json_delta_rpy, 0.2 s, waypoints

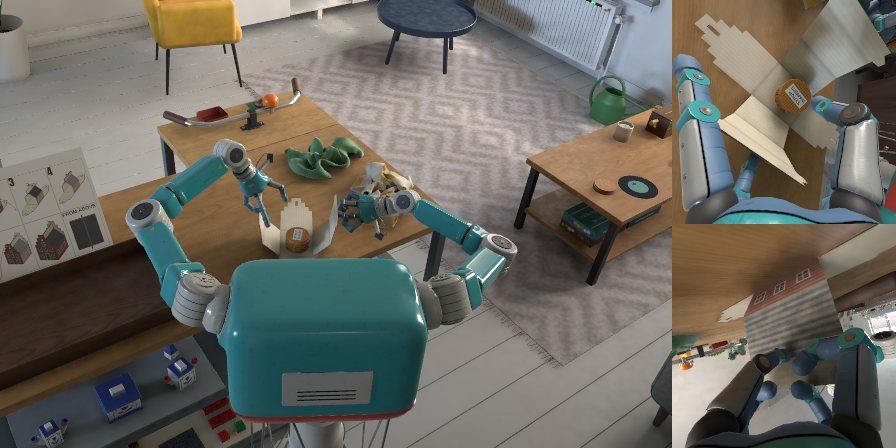R 545 -82 115, 27 86 -43, -30 50 81, 5, tips 0 1 122, 19 0 91, 0 19 91, -20 0 91. L 548 117 150, 5 -51 -86, -6 -86 51, 77, tips 0 46 123, 95 0 110, 0 -45 122, -96 0 109. Base. Camera -973 120 1348, 76 -10 -64, -8 -100 6

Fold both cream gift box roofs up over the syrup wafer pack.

{"right": {"position": {"x": 0.7, "y": 20.4, "z": -8.7}, "rotation": {"roll": -0.5, "pitch": -5.1, "yaw": 4.3}, "thumb": {"thumb_x": 0.0, "thumb_y": -1.1, "thumb_z": 1.1}, "index": {"index_x": -0.1, "index_y": 0.0, "index_z": 0.1}, "middle": {"middle_x": 0.0, "middle_y": -0.1, "middle_z": 0.0}, "ring": {"ring_x": -0.1, "ring_y": 0.0, "ring_z": -0.1}}, "left": {"position": {"x": -2.9, "y": -26.6, "z": 8.7}, "rotation": {"roll": -1.0, "pitch": -3.4, "yaw": 0.0}, "thumb": {"thumb_x": 0.0, "thumb_y": 0.2, "thumb_z": 0.0}, "index": {"index_x": 1.9, "index_y": 0.0, "index_z": -1.0}, "middle": {"middle_x": 0.0, "middle_y": 0.2, "middle_z": 0.3}, "ring": {"ring_x": -1.2, "ring_y": 0.0, "ring_z": -1.4}}, "base": {"forward": 0.1, "left": 0.0, "turn_left": 0.0}}
